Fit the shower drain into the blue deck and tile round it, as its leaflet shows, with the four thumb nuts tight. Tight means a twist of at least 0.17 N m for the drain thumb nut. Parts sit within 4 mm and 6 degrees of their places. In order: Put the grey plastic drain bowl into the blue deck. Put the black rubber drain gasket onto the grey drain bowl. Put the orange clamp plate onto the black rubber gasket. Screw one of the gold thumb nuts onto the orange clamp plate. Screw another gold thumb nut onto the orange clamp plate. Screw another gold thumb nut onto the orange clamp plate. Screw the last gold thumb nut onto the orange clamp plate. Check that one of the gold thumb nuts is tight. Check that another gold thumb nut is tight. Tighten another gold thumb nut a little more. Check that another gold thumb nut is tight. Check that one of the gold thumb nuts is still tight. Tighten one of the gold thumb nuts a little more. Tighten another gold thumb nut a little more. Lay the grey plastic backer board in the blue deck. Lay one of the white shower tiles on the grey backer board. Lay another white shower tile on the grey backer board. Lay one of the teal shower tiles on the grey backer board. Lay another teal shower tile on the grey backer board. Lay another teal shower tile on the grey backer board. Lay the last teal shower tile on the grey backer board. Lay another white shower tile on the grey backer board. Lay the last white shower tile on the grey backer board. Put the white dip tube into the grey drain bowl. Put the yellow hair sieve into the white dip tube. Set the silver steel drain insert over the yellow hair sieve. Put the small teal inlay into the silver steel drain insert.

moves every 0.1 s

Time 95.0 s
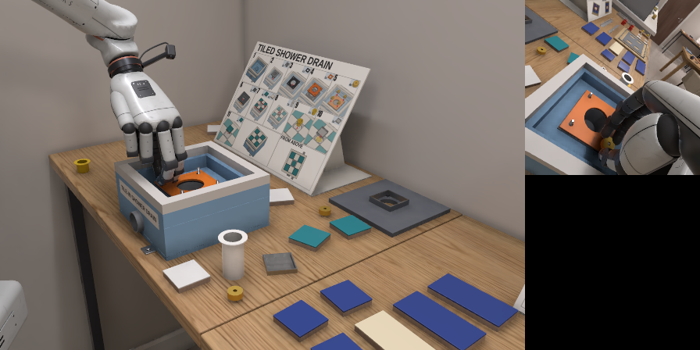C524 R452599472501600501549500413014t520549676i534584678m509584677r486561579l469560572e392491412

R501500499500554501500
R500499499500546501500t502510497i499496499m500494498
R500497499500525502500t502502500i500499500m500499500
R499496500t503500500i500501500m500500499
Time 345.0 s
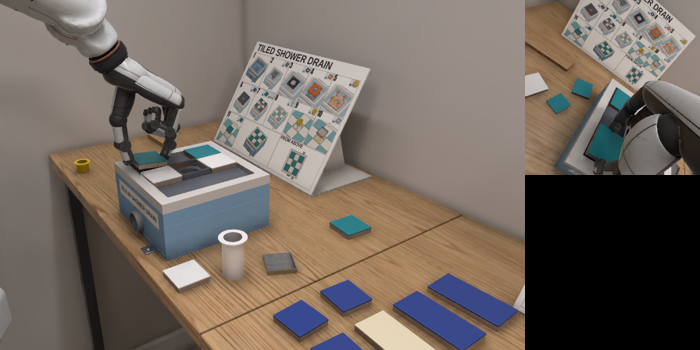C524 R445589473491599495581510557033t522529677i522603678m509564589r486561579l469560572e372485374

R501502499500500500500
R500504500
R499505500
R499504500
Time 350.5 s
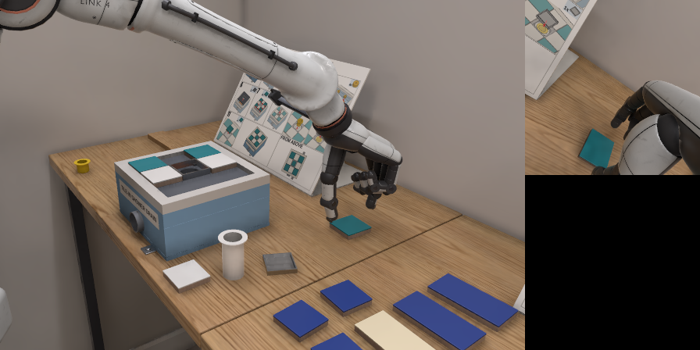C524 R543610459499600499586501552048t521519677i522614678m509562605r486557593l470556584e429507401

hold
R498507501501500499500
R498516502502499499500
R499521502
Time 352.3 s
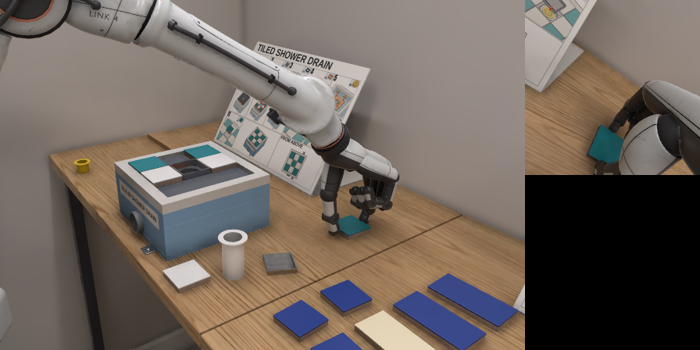C524 R543618460500600501585500553033t521527677i522602678m509562600r486557590l470556581e431510402

Rt501514498i501487498m500500496r500500496l501501496
Rm500500496r500500496
Rm500500496r500501496l500501497
Rm500500496r500501496l500501497
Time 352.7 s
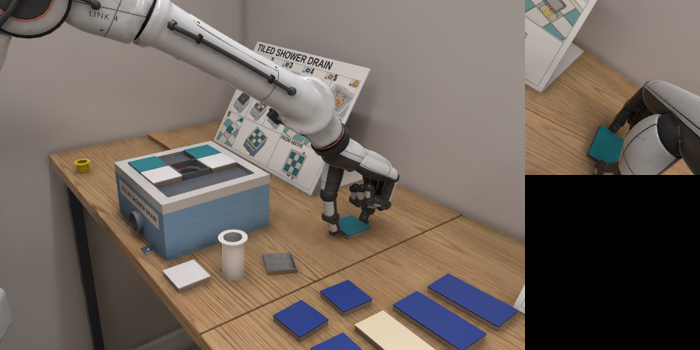C524 R543618460500600501585500553033t521528677i521602678m509562595r486557585l470557577e431510402

Rm500500496r500501496l500501497
R499499499m500500496r499501496l500501497
R499491499
R498479500i502487497m500501497r499502498l500501498
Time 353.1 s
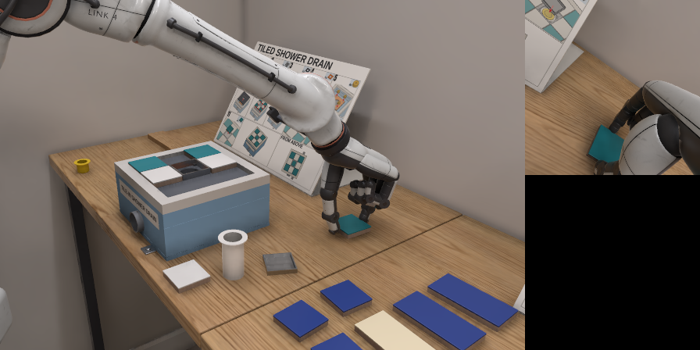C524 R543616460500600501585500553033t521528677i521602678m509562591r486558581l469559573e431509401

R497461500500500499500
R494450500500499499500
R484449501501499498500m500501499r500502499
R473453503501498498500
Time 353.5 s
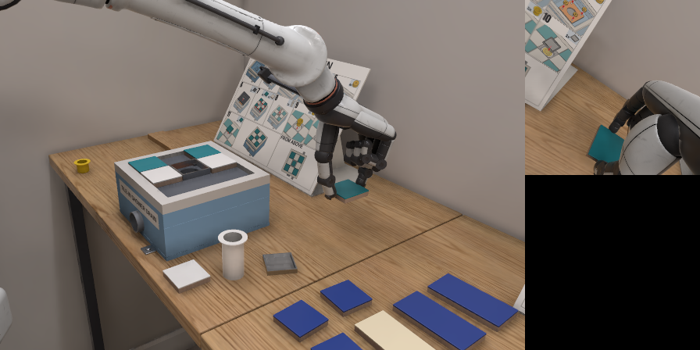C524 R540599460502600502585497553033t521528677i522601678m509563589r486560580l469559572e423502398

R460466505501498498500
R452477506501498499500
R446487506501498499500
R445490507501498499500
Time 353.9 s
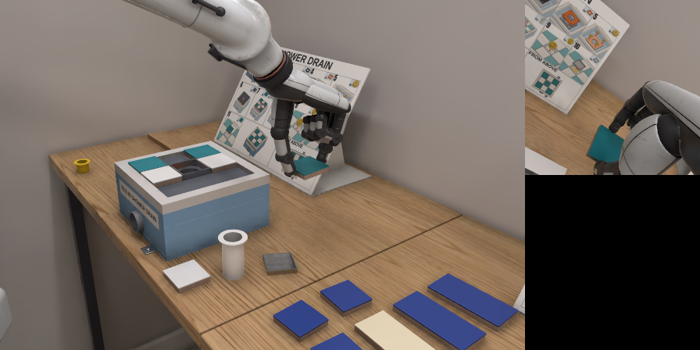C524 R518587462506600504583492556034t521528677i522601678m509564589r486561579l469559572e405492393

R444493507
R446493507501499500500
R446494507
R448496507500498501500
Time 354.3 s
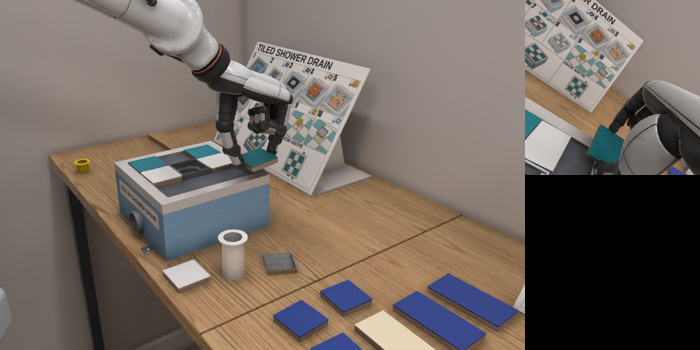C524 R498585464508599506582490556034t521528677i522601678m509564589r486561579l469559572e387486386

R461502505500498501500
R476508503500499501500
R489507502
hold
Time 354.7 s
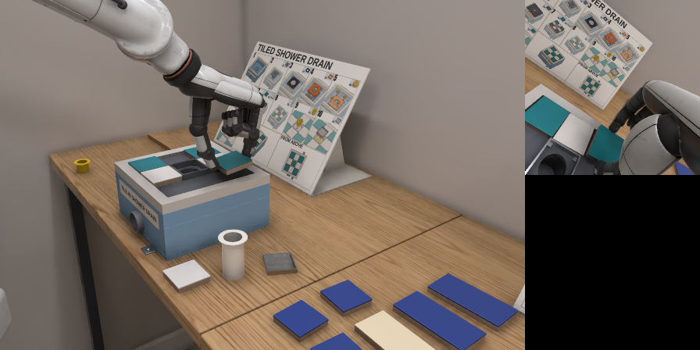C524 R486587466508599506581490557034t521528677i522601678m509564589r486561579l469559572e380485382

hold
hold
R500500500
R501502501501499500500
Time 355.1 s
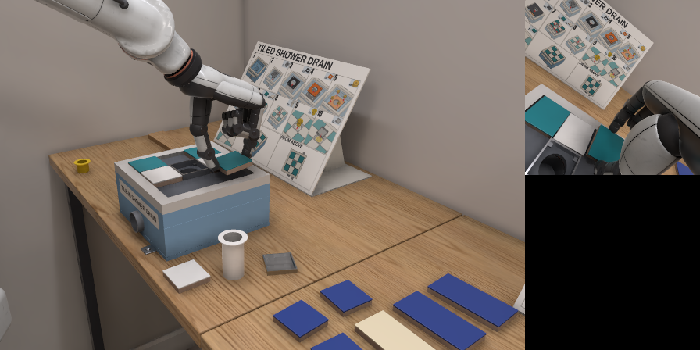C524 R486587466507600506581490557034t521528677i522601678m509564589r486561579l469559572e380485382

R501503501
R500504500
R500503500
R500502500
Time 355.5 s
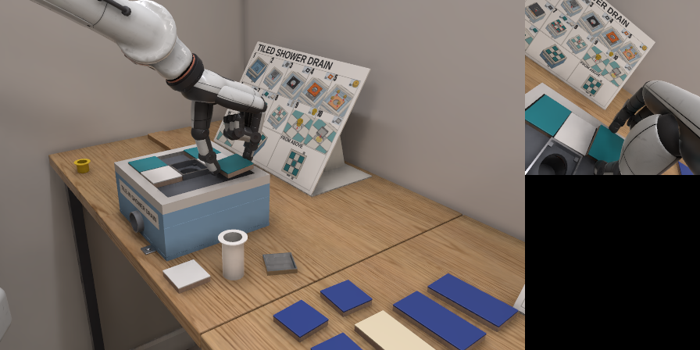C524 R486589466507599507581490558034t521528677i522601678m509564589r486561579l469559572e381486383

R499501500
R498500501
R498501501
R499503500
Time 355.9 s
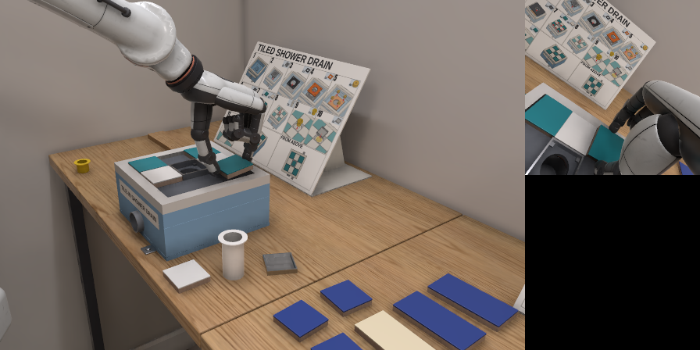C524 R486589467508599507581490558034t521528677i522601678m509564589r486561579l469559572e381486383

R499505500
R500505499
R500503499
R500501499
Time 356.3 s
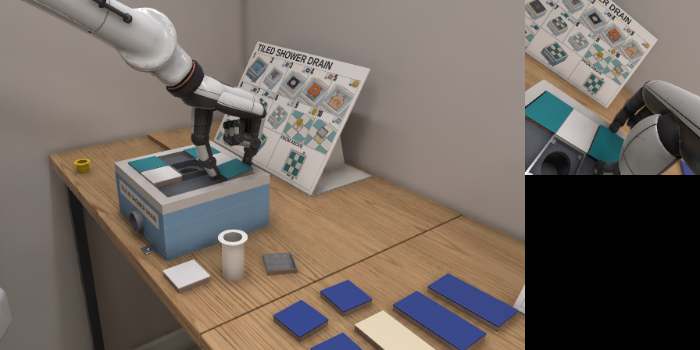C524 R486591466507600507581490558034t521528677i522601678m509564589r486561579l469559572e382486384

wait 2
Rt501507499i501494499
Rt500499500i500499500
Ri500501500
Rt500498500i500501500
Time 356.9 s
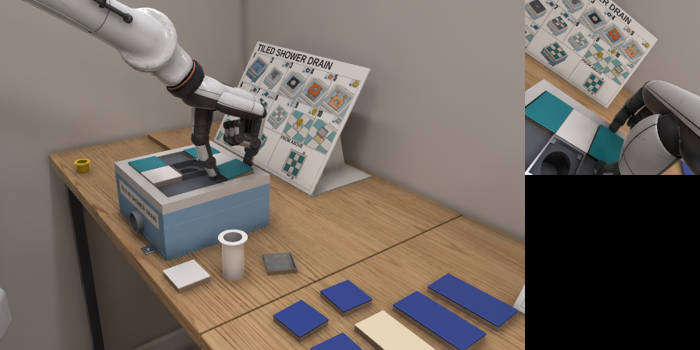C524 R486591466507600507581490558035t521527677i522603678m509564589r486561579l469559572e382486384

Rt500497500i500502500
Rt500496500i500502500
Rt500493500i500506500m500499506r500498505l501498504
Rt500493500m500499508l500498504
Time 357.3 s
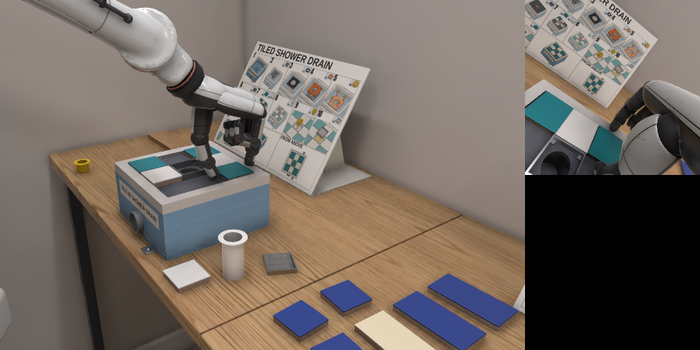C524 R486591466507600507581490558038t521526676i522605678m509564589r486561580l469559572e382486384

Rt500493500m500501510r500497510l501497508
Rm500500509l501498506
Rm499499508r500500505l501500505
Rr500500503l500500502
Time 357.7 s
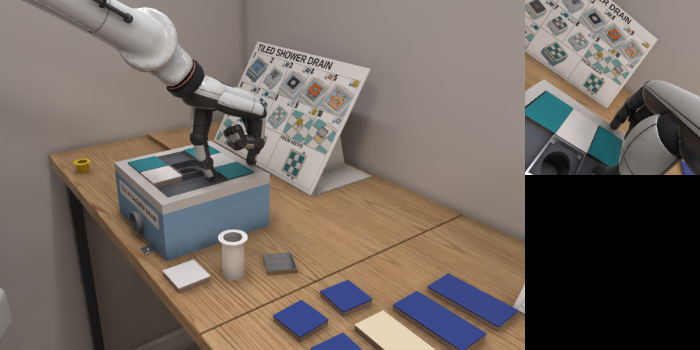C524 R486591466507600507581490558045t522521676i522610678m509563601r486557590l470556581e382486384

Rt500497501m500499503r500500503l500500503
hold
Rt499498501r500499502l501500502
R499501500
Rr500500501
R498496501i500501500
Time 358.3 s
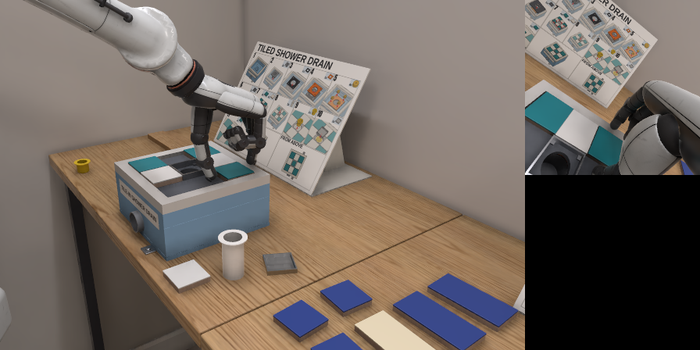C524 R486591466507600507581490558044t521520677i522610678m509561605r486557594l470556584e382486384

R498488502t500498500
R494482513499498499500t500501500
R486485530497496500500t501503499
R480490544496496499500
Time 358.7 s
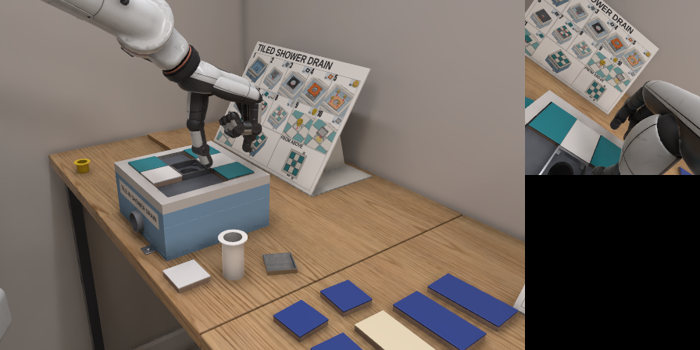C524 R483586472507600505579491560045t521520677i522611678m509561605r486557594l470556584e381486384

R478495550496496499500
R477498550497495499500
R477500548497494500500
R477501549496493500500
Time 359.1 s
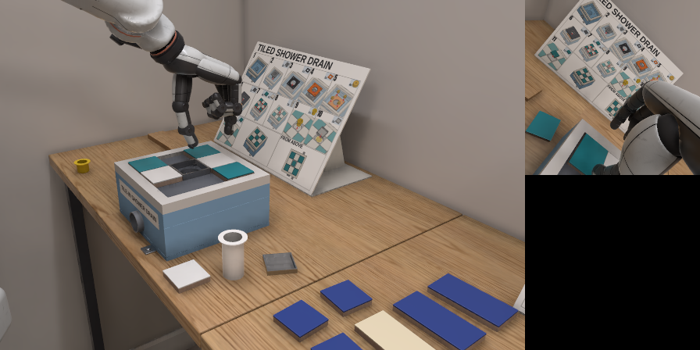C524 R474585491509600500575494565043t522522676i522611678m509561605r486557594l470556584e385487392

R478501549496493499500
R479509546496493499500
R480520542496493498500
R484533532496493498500
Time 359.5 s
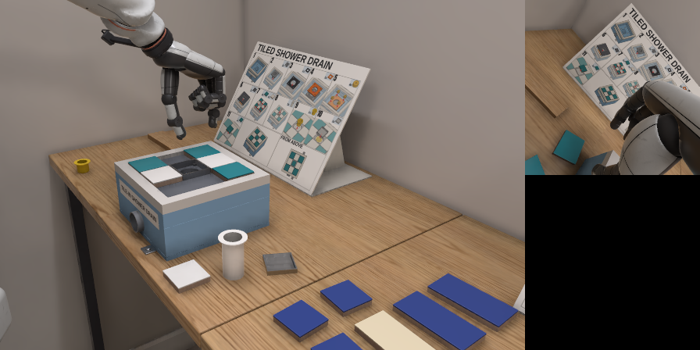C524 R464589513511599492568498574043t522522676i522611678m509561605r486557594l470556584e390491405

R490543520497494499500
R496542508499496499500
R498532501500497499500
R499518499
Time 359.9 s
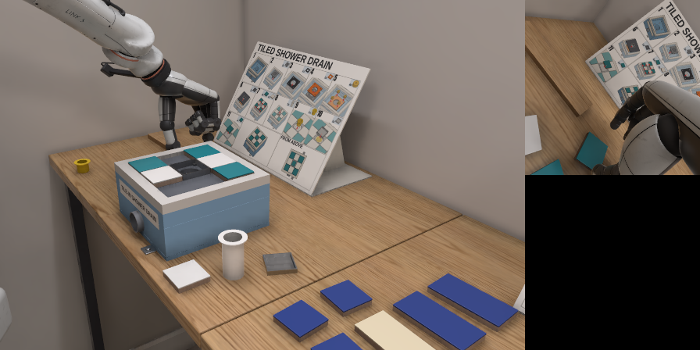C524 R461605519514598488563501578043t522522676i522611678m509561605r486557594l470556584e393495414

R500507498
hold
hold
hold
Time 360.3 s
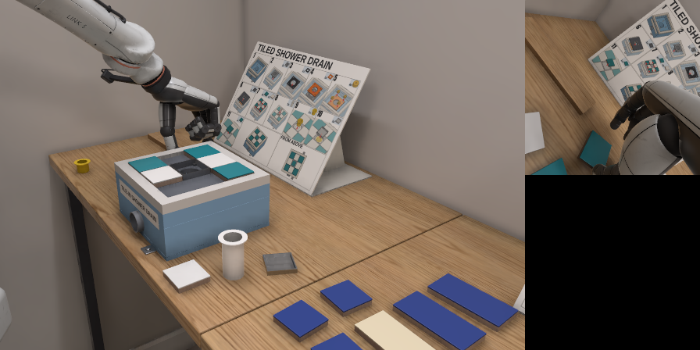C524 R461608519514598489562500578043t522522676i522611678m509561605r486557594l470556584e393495415

hold
hold
R500499498
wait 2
R500499499
hold
R500500499
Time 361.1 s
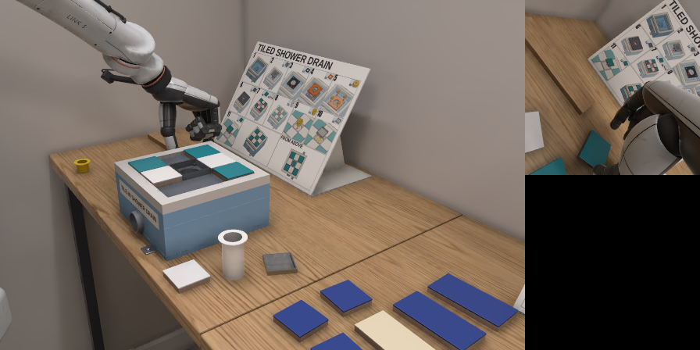C524 R461608518514598489562500578043t522522676i522611678m509561605r486557594l470556584e393495414

R500505499
R501511499500501501500
R501516499
R501518499
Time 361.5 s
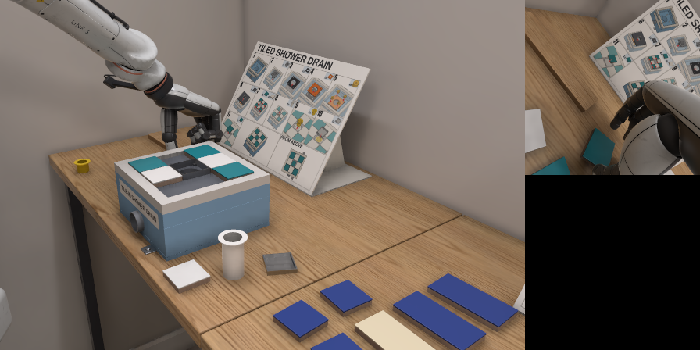C524 R462612518513599489563501578043t522522676i522611678m509561605r486557594l470556584e394496416

R500517499
R499513499
R499506499
hold
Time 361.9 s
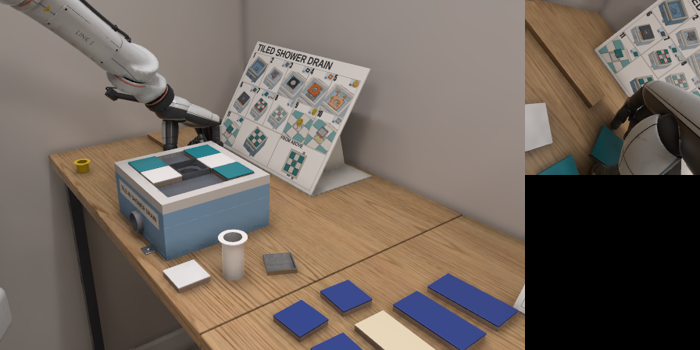C524 R462618518513599489563500578043t522522676i522611678m509561605r486557594l470556584e396498419

hold
Rt500503500i500497500
Rt500508500i500492500
R500501499t500512500i500488500
Rt500512500i500488500
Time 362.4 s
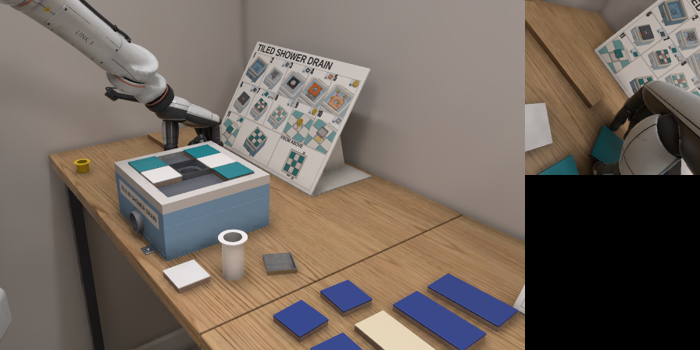C524 R462618518513599489563500578037t521526676i521607678m509561605r486557594l470556584e396498419

Rt500498500
Rt501503499i501496499m500500499r500500499
Rt501508499i501491498m500500496r500500496l500500497
Rt501514498i502489497m500499495l501500496
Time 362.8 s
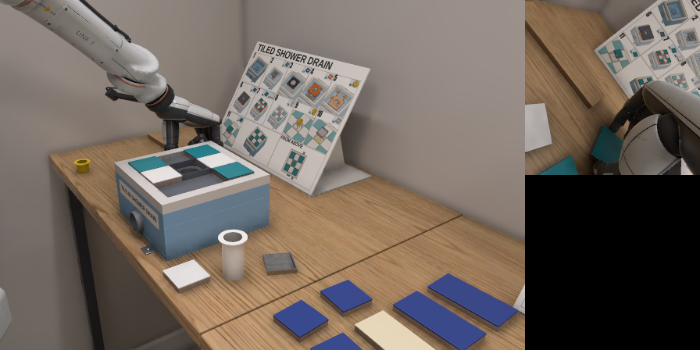C524 R462618519513599489563500578033t521528676i521602678m509561603r486557592l470556583e396498419

R499501498i501489498m500500495r500500496l501501496
Rt501514498i501488498m500500495r500500496l501501496
Rm500500495r500500496
Rm500500496r500501496l500501497
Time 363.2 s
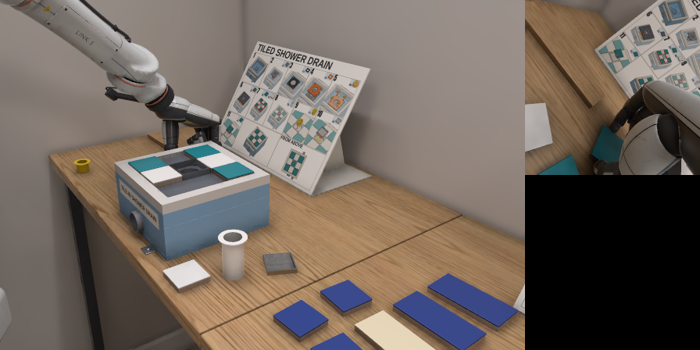C524 R461618518513599489563500578032t521528676i521602678m509561596r486557587l470557578e396498419

Rt501513498m500500496r500501496l500501497
Rm500500496r500501496l500501497
hold
R500499498m500501497r499501497l500501497
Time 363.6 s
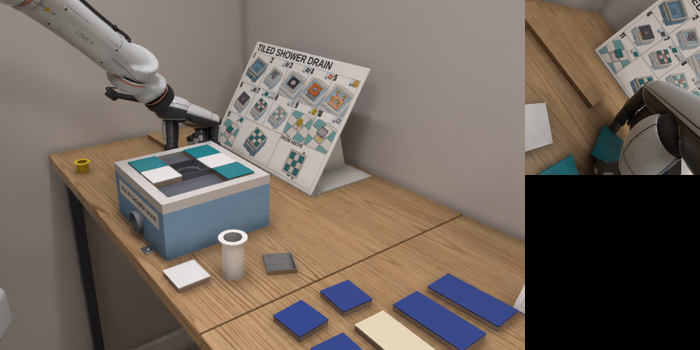C524 R461618518513599489563500578032t521529676i521602678m509561592r486558583l470558575e396498419

R500490498
R500478499
R500459500500502500500m500502498r500502498l500501499
R500447498499503500500
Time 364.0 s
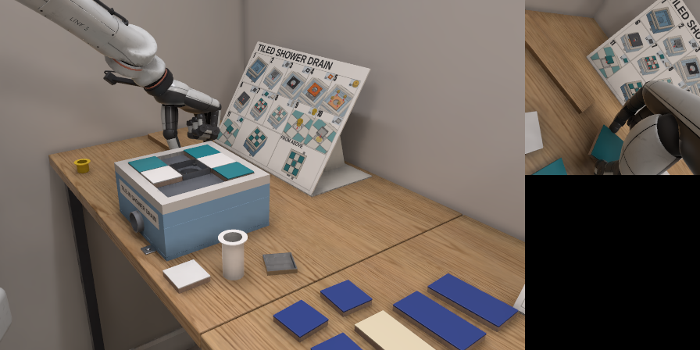C524 R462606518513599489564500577033t521529676i521602678m509563589r486560580l469559573e394496415

R500443492499504501500
R499448482498505502500
R499458468498506502500
R499472455498507502500
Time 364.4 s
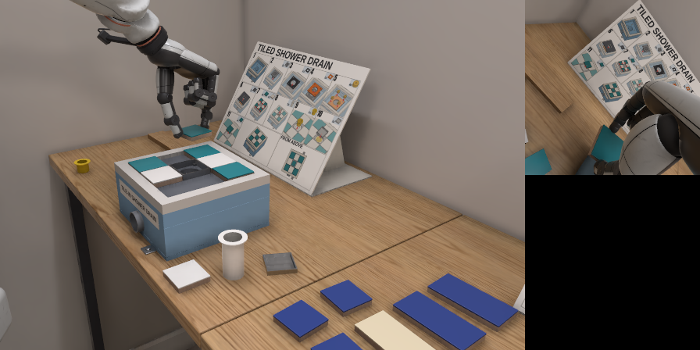C524 R462586508510599486570503571034t521529676i521602678m509564589r486560580l469560572e389490405

R499485446497507502500
R499493444497506502500
R499497444497505502500
R499498443497505502500
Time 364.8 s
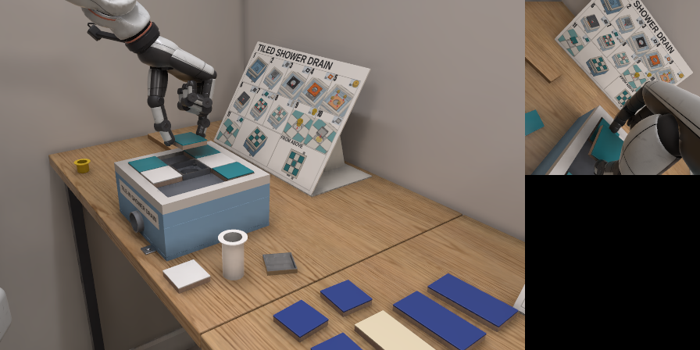C524 R462583484507598483576506565034t521529676i521602678m509564589r486560580l469560572e382486389

R499498443498505502500
R499498443498505502500
R499499442497505502500
R499502446497504502500
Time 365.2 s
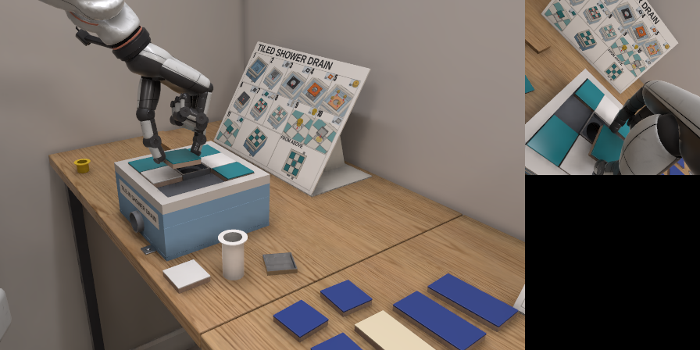C524 R462583460503598482580509560034t521529676i521602678m509564589r486560580l469560572e372485375

R499507459498503501500
R500510474498502501500
R500507488
hold
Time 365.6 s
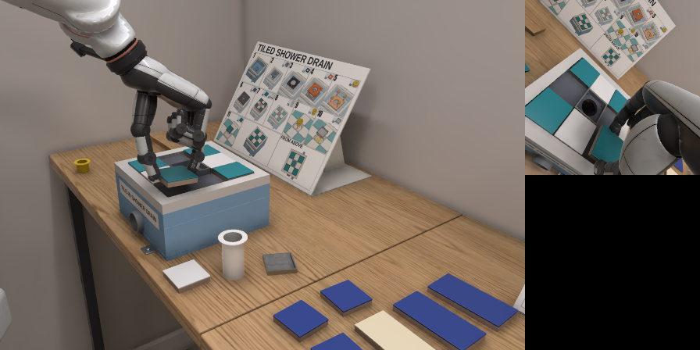C524 R462586450501598481581510558034t521529676i521602678m509564589r486560580l469560572e367486371

hold
hold
hold
hold
R500500501
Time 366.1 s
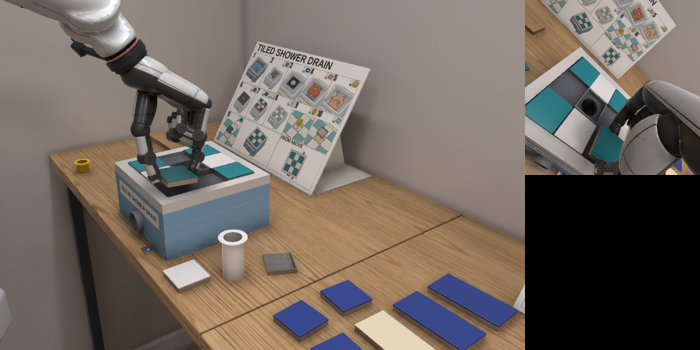C524 R462586450501598480581511558034t521529676i521602678m509564589r486560580l469560572e367486371

hold
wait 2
R500500500
R500501500
R499502500500500499500
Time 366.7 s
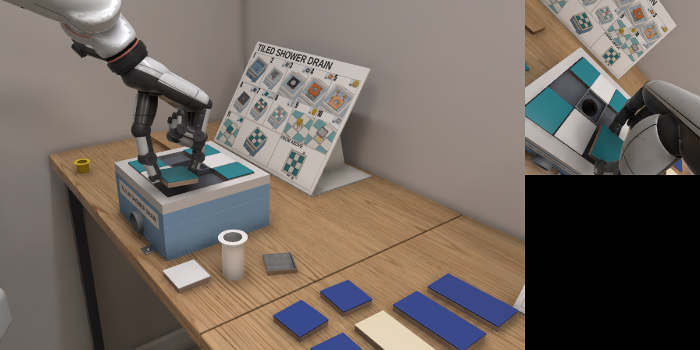C524 R462587450501598480581511558034t521529676i521602678m509564589r486560580l469560572e368486371

R499502500
R499503500
R500503500
R500503500
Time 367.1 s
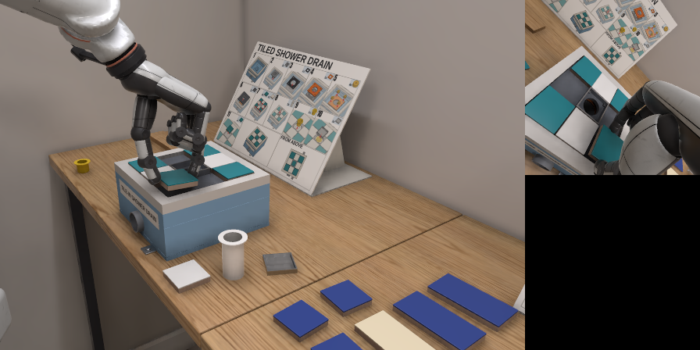C524 R462588451502598480581510558034t521529676i521602678m509564589r486560580l469560572e368486371

R500502500
R499501500
R499500501
R499501501
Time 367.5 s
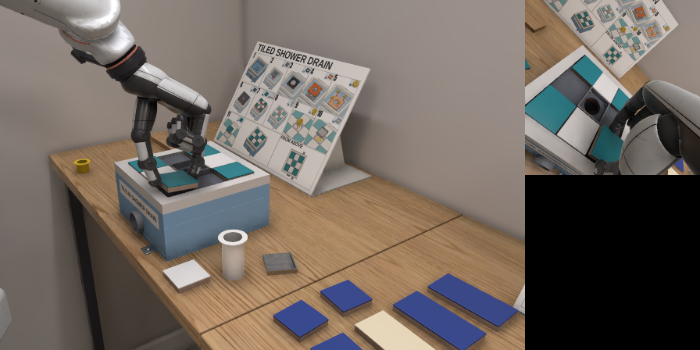C524 R462589451502598480581510558034t521529676i521602678m509564589r486560580l469560572e368486371

R499503501
R499505500
R500506499
R500504499
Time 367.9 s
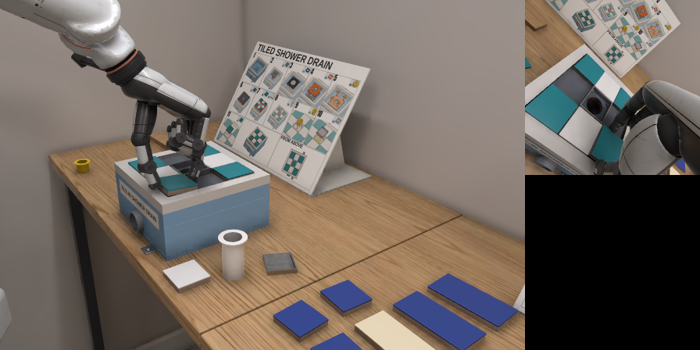C524 R462591451502598480581510558034t521529676i521602678m509564589r486560580l469560572e369486372

hold
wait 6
Rt501509499i501491499
Rt500503500i500498500
Rt500499500i500501500
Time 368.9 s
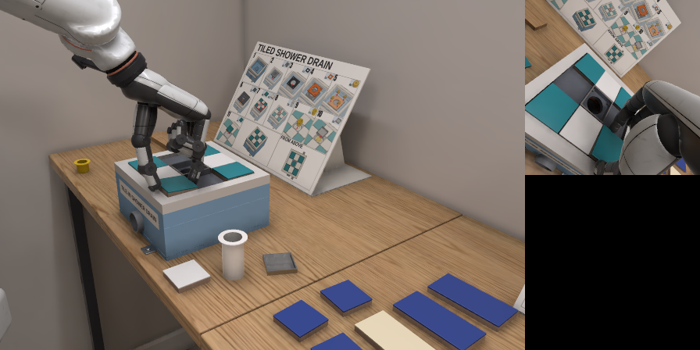C524 R462591451502598480581510558035t521528677i521603678m509564589r486560580l469560572e369486372

Rt500499500i500501500
Rt500498500i500502500
Rt500497500i500503500
Rt500494500i500507500m500499503r500499502l500499502
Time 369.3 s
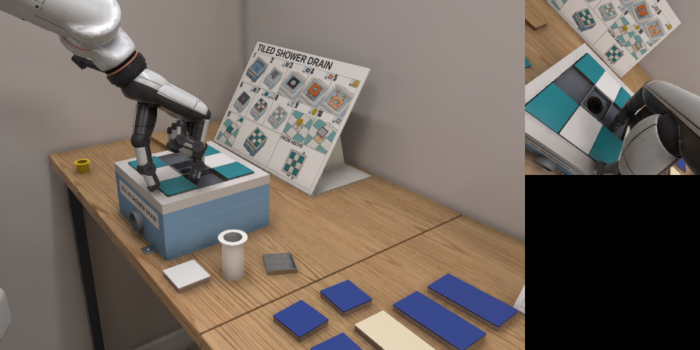C524 R462591451502598480581510558038t521525677i521605678m509564589r486560580l469560572e369486372

Rt500496500i500508500m500498509r500499505l501497504
Ri500507500m500497511r500498505l501497508
Ri501505500m500498510r500498509l501499504
Rm500500508l500500502
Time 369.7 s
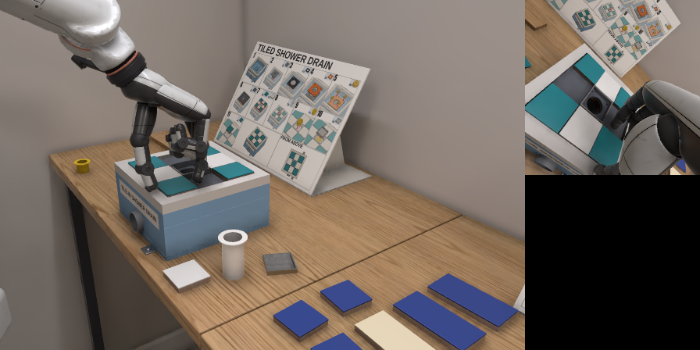C524 R462591451502598480581510558043t521522677i521612678m509561600r486558586l469557579e368486372

Rr500499506l500500502
Ri500501500
Rr500500503l500500502
Ri499500500m500500501l500500502
Rl500500502
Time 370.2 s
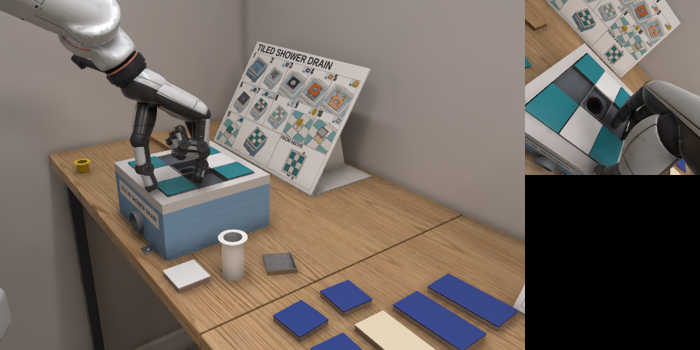C524 R462591451502598480581510558044t521522677i521613678m509562605r486557593l469557582e368486372

Ri500499500l501500502
R500498500t500496500i500504500
R500491498501500500500t501492500i501509500l501499501
R501483492502500500500i500507500l500499501
R504483474504500501500i500503500l500499501
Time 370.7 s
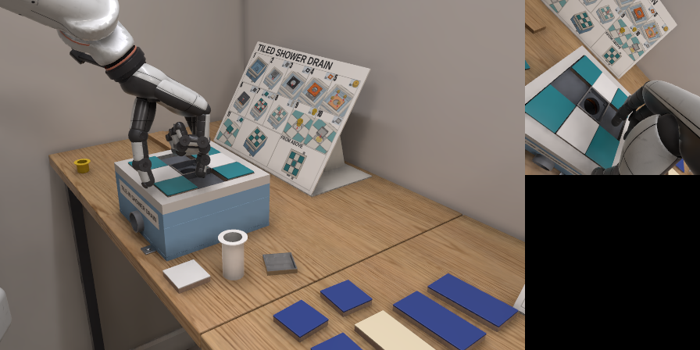C524 R462589450502598481581509558052t521517677i521619678m509562605r486557594l470556583e366486370

R506489457507500502500t500498500
R507497448508501503500
R507504448508501502500
R506517456508501502500
